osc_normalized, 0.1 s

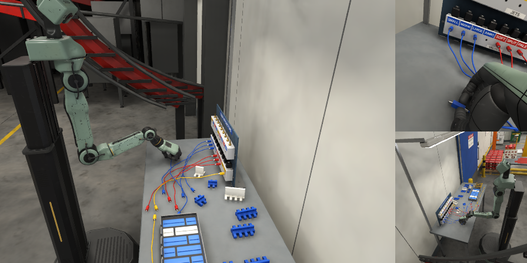R 544 138 1, 8 28 -96, 96 -27 1, 1, tips 22 40 129, 24 68 131, 8 53 89, -13 48 79. Base. Camera 387 -1327 885, 19 88 -43, 98 -21 1

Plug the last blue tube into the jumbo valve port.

[0.000, 0.000, 0.000, 0.000, 0.000, 0.000, 1.00, 0.000, 0.019, -0.005, 0.001, -0.018, -0.004, 0.000, 0.000, -0.013, 0.000, 0.000, -0.007, 0.000, 0.000, 0.000]
